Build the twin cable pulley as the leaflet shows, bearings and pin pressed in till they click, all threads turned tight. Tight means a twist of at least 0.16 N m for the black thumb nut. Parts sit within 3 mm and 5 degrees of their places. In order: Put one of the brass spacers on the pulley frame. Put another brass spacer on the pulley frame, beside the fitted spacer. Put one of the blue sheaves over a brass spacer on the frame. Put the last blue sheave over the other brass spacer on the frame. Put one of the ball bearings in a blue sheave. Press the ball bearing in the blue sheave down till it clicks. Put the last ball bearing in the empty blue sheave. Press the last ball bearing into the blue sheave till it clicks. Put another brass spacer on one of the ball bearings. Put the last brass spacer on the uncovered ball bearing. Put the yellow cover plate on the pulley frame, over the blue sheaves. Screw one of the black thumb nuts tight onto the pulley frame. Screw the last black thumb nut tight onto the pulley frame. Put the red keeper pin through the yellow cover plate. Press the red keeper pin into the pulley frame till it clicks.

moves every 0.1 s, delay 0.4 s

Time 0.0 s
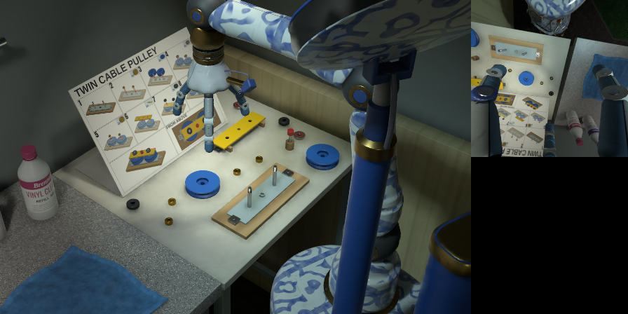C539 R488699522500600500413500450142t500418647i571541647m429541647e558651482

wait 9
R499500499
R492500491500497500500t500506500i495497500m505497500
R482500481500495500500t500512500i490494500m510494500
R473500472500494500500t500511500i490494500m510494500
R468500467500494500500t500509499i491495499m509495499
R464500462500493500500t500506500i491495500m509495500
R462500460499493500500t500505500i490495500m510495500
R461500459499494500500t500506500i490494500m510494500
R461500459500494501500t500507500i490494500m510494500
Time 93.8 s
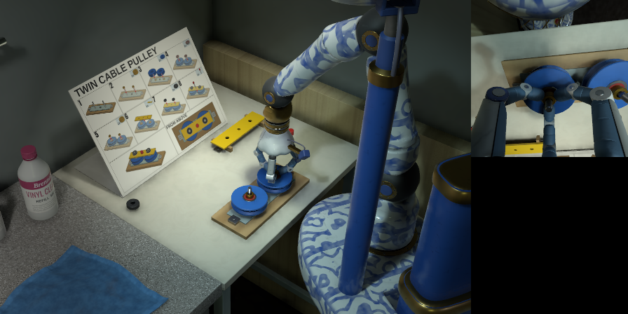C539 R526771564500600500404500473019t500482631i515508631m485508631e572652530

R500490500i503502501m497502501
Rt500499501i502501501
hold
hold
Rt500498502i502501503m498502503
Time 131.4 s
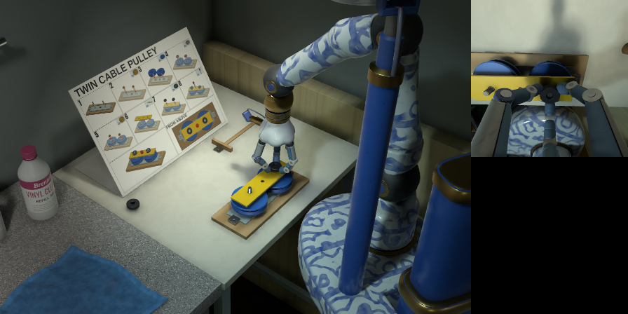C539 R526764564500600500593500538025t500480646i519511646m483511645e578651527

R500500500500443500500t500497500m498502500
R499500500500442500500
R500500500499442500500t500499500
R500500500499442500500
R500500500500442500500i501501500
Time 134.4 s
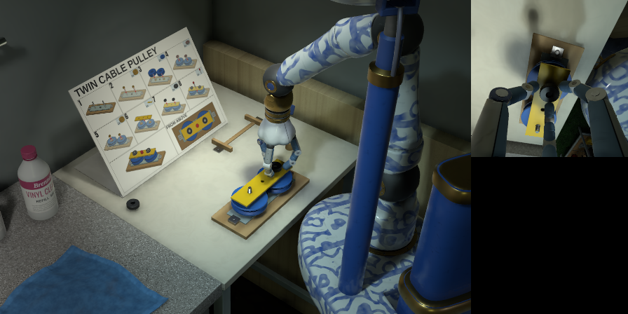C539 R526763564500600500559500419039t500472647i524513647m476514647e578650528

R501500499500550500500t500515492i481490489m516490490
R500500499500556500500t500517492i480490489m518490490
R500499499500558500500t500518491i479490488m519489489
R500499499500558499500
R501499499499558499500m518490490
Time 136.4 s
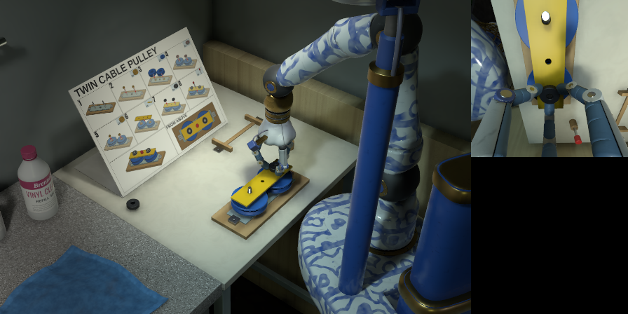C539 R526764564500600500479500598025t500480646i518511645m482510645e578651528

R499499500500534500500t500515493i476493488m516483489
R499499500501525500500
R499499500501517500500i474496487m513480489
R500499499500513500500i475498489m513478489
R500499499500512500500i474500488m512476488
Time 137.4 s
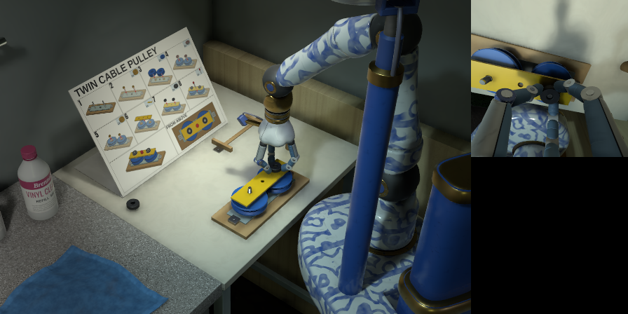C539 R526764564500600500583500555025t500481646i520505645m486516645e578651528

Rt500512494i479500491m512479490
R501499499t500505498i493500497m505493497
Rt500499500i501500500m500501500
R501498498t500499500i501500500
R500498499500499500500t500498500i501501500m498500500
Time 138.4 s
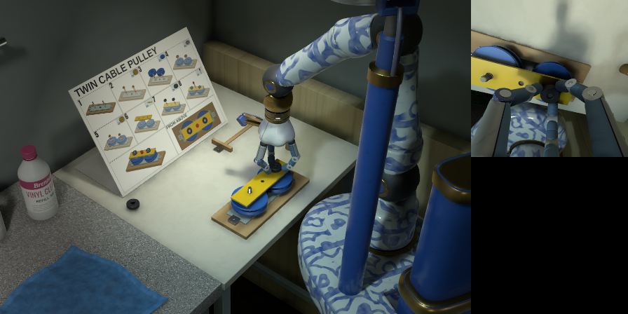C539 R526764564500600500580500560030t500478646i522507646m483517646e578651528

R500496500500447500500
R500497500500447500500i500501500m498499500
R500497500499447500500i500501500
R501496500500446500500
R500497500500446500500
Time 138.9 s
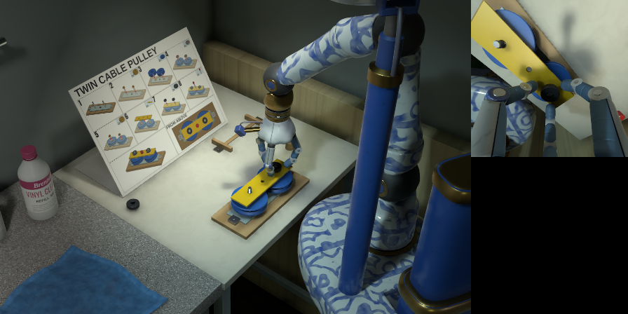C539 R526762564500600500526500596046t500470647i527514646m474517646e579650527

R500497500500447500500
R500497500500446500500
R500496500500446500500
R500496500500446500500
R500497500500447500500
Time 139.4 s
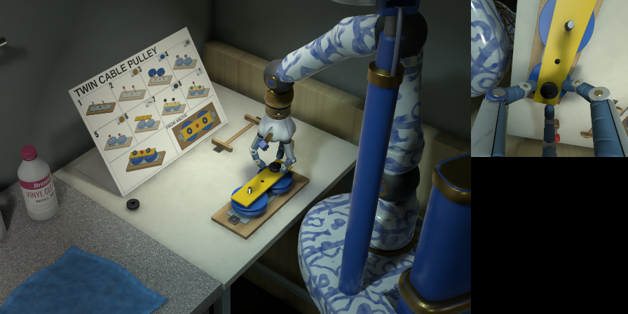C539 R526760564500600500433500574047t500469647i528515647m472516647e579650526

R500497500500447500500
R500496501500446500500
R500495500500449500500
R495491495500466500500
R487485490500486500500
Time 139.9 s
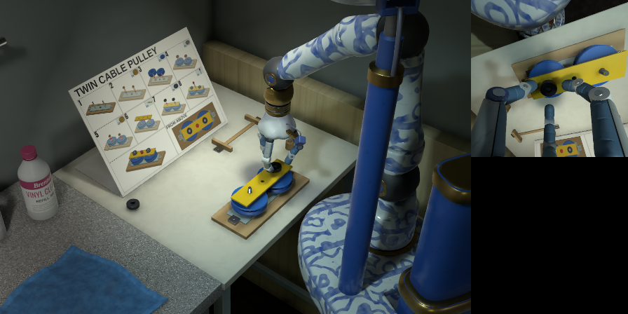C539 R526759564500600500400500493047t500469647i528516647m472516647e580650525

R475482486500496500500
R464482485500498500500
R455488485500497500500
R449495486500497500500
R447501488500497500500
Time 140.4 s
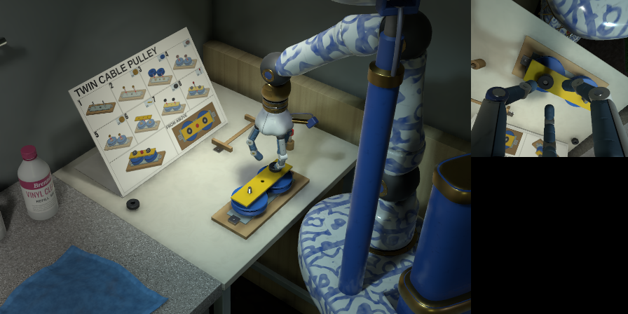C539 R523754562500600500436500423047t500469647i528516647m472516647e581650524

R445505490500497501500
R446509491500497501500
R446512492500497501500
R446515494500497501500
R447517495500497501500
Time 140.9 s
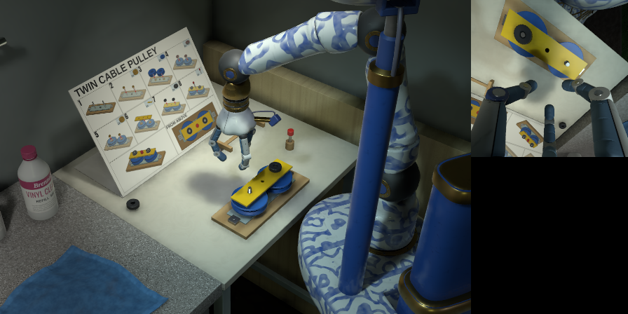C539 R502749555501600500440501420047t500469647i528516647m472516647e568653531

R448519495500497501500e456529507
R449521496500497502500e457533503
R449524497500497502500
R451526498500497501500
R457526498501497501500
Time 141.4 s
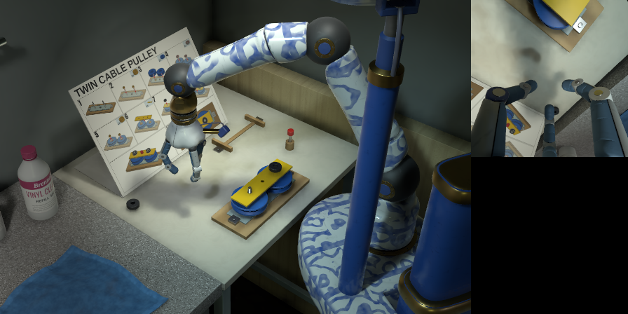C539 R470755550502600500445501416047t500469647i528516647m472516647e544665541

R465525499501497502500
R477522500500497502500
R487518501500498501500
R494510501
hold
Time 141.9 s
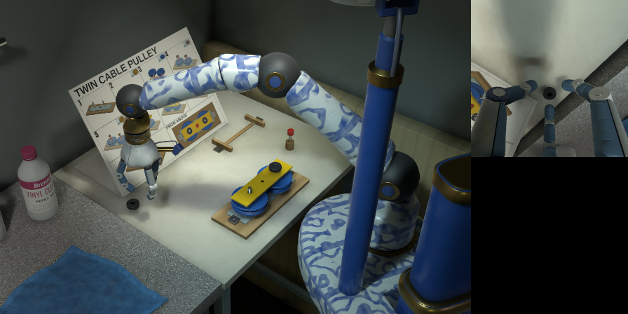C539 R444768548502600500450501413047t500469647i528516647m472516647e522686542

R501500500
hold
hold
R500503501
R501507501
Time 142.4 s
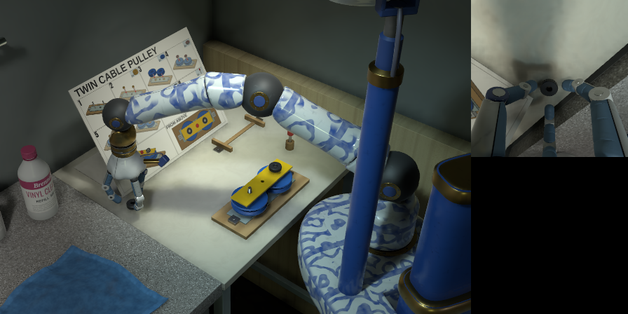C539 R436775548500600500453500412047t500469647i528516647m472516647e515696541

R501509501
R501508500
R501506500
R500504500
R500502500
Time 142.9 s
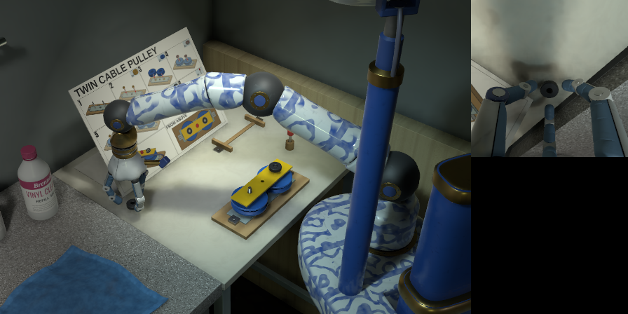C539 R437776548500600500453500412047t500469647i528516647m472516647e516696542

R500501500
hold
hold
Rt500506500i496498500m504498500
Rt500511500i491495500m509495500
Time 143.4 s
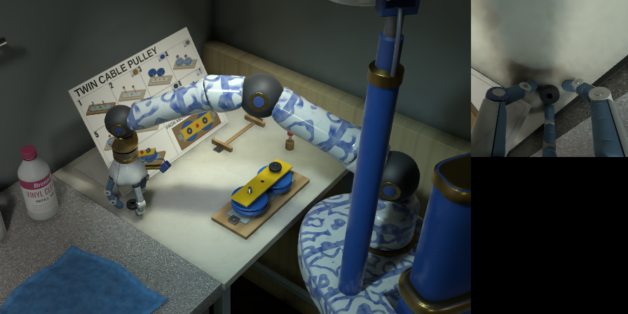C539 R437780548500600500453500412047t500469647i528516647m472516647e515696542

Rt500504499i496498499m504498499
Rt500509496i488493495m512493495
Rt500515493i481489491m518490491
Rt500515494i481490491m518490492
Ri484491493
Ri484491492
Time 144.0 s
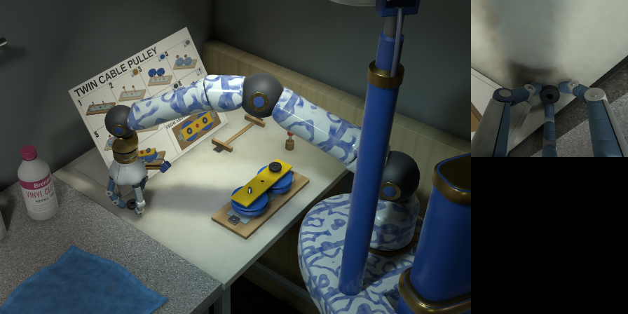C539 R437780548500600500453500412034t500476647i522512647m478513646e515696542

hold
Ri483491492
hold
hold
R503490500500495500500
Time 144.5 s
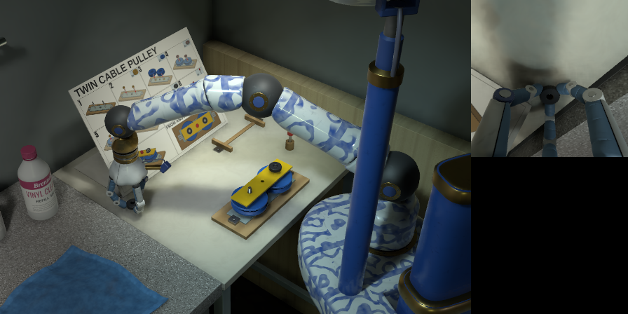C539 R437780548500600500453500412026t500479645i519510645m482511645e515696542

R508481499500489500500
R521476499500486500500
R533476499500484500500
R542477497500483500500
R546479497499482499500i483492491m515490492
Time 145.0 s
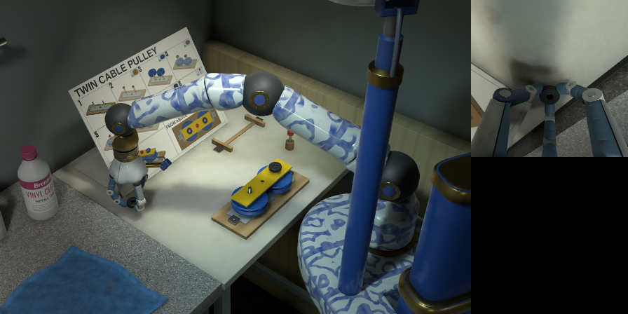C539 R437779548500600500455500411026t500479645i518510645m482511645e516695542

R548481497499481499500
R548482497499480499500
R549483496500479499500
R550484496500479499500
R550486497499479499500
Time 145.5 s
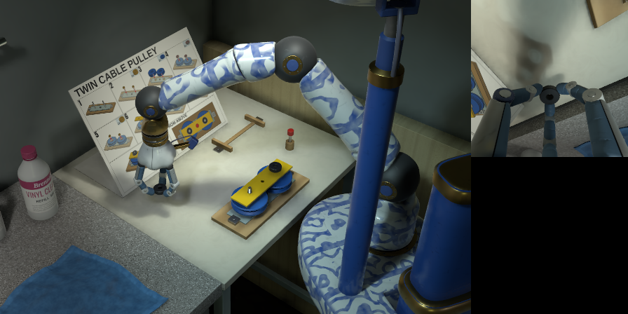C539 R455767547499600500484500401026t500479645i518510645m482511645e532676544

R550487497499479499500
R550489496500480499500
R550492496500481499500
R545496497499482499500
R538500498499484499500
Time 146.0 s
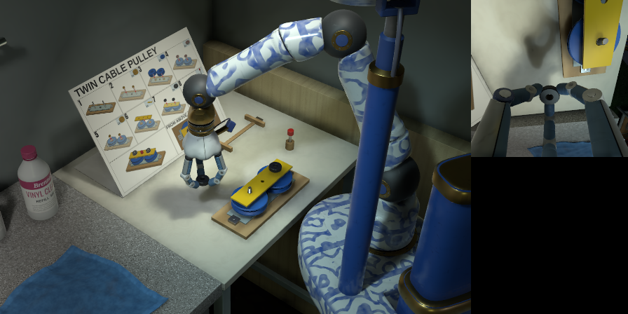C539 R484758545499600500526500404026t500479645i518510645m482510645e555659541

R526505498500485499500
R515508499500488499500
R506506500500493499500
hold
hold
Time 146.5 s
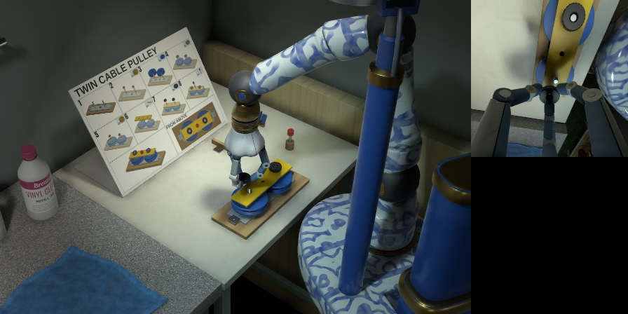C539 R507756544499600500556501417026t500479645i518510645m482510645e575651528

hold
R500501501
R499503502
R499504502
R499503502
R500503501
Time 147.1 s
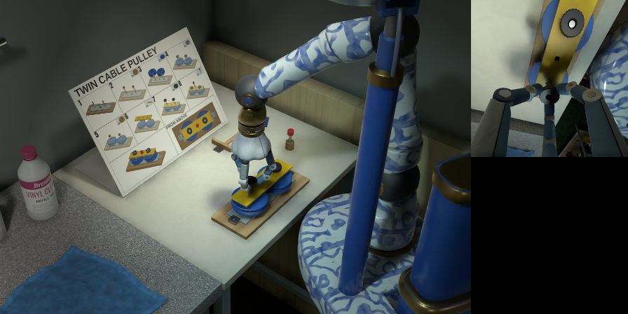C539 R510758543500600500564500423026t500479645i518510645m482510645e576651526

R500504500
R500504500
R500503500
R500502500
R500502500
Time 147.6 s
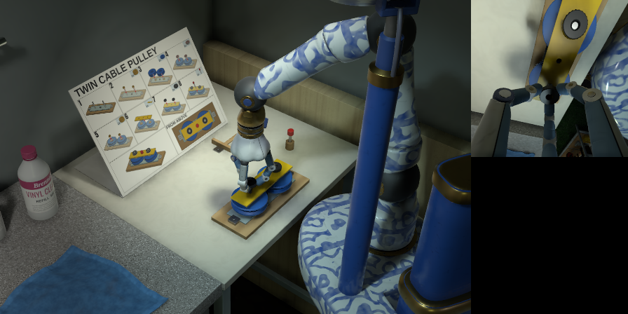C539 R510760544500600500564500423026t500479645i518510645m482510645e575651528

R501503500
R501504500
R500504500
R500504500t500512495i483490491
R500504500
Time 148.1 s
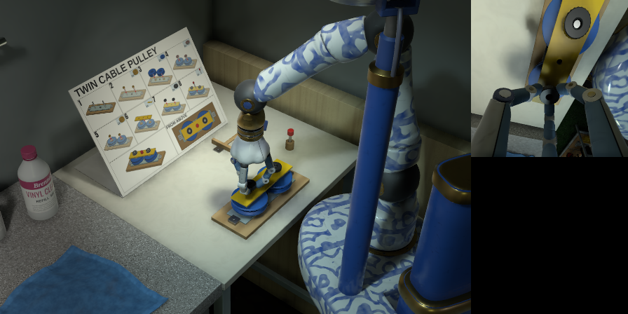C539 R510761544500600500564500423026t500479645i518510645m482510645e574651529

R500503500
R500504500
R500500500
hold
hold
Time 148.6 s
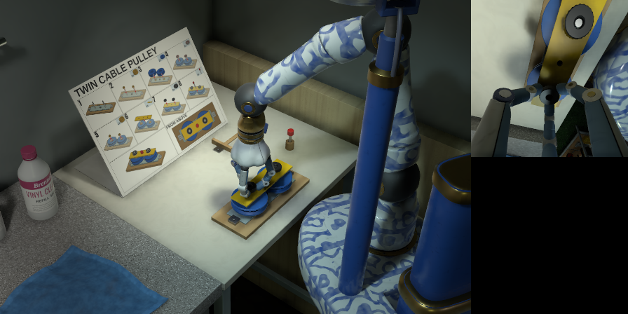C539 R510763544500600500564500423026t500479645i518510645m482510645e573652530

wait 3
R500500500500517500500
R500500500500535500500
R500501500500549500500
R500501500499556500500
R500500500499558500500
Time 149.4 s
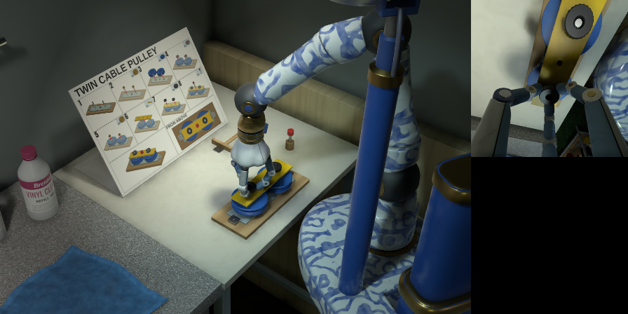C539 R510763544500600500564500423026t500479645i518510645m482510645e573652530

R500501500500559499500
R500501500500560499500
R500500500500559500500
R500501500500559500500i482492491m514489492
R500501500500559500500
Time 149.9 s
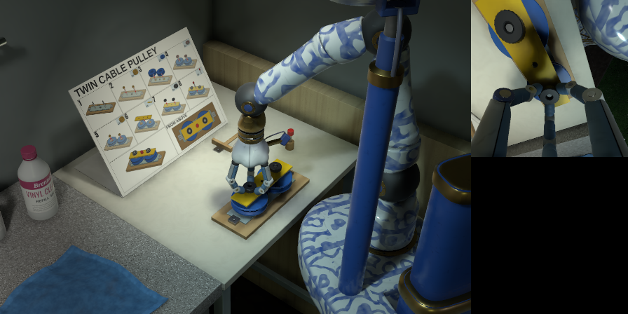C539 R510763544500600500481500402026t500479645i518509645m482511645e573652529

R500500500500560500500
R500501500500560500500
R500501500500560500500
R500500500500559500500
R500501500500559500500
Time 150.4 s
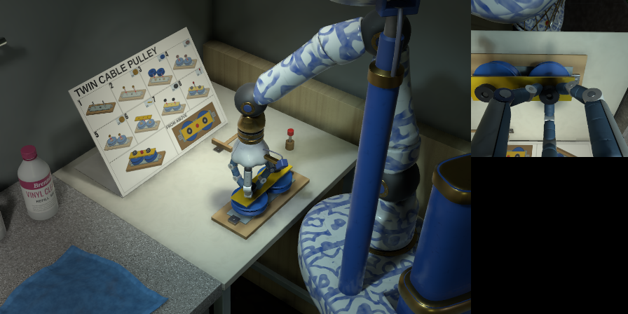C539 R510763544500600500404500474026t500479645i518510645m482510645e573652528

R500501500500559500500
R500500500500560500500
R500501500500560500500
R500501500500559500500
R500500500500559500500
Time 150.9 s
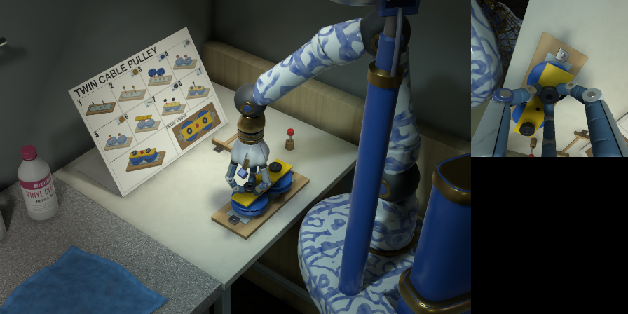C539 R510763544500600500433500575026t500479645i518510645m481510645e572652528

R500501500500559500500
R500501500500559500500
R500500500500559500500
R500501500500555500500
R500501500500535500500
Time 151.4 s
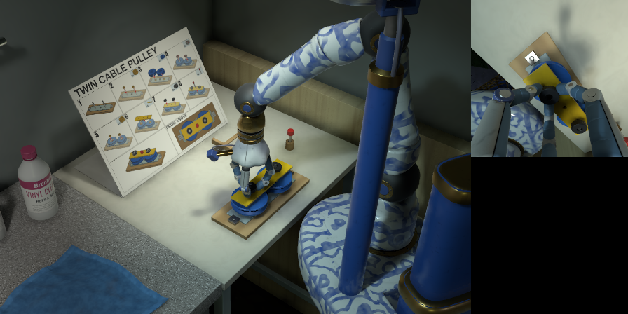C539 R510763544500600500527500596026t500479645i518510645m481510645e572652527

hold
R500500500500502499500
hold
hold
Rt500510497i487493494m512493495
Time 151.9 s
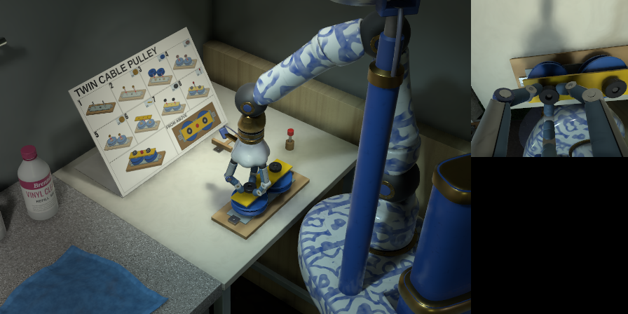C539 R510764544499600500598501522026t500479645i518510645m481510645e572652527

R500500500500498500500t500503499i496498498m504498498
R500499500500491500500t500499500i501500500m499500500
R500500500500481500500i501501500m499500500
R500500500500464500500t500498500i501500500m499501500
R500500499500448500500i501500500
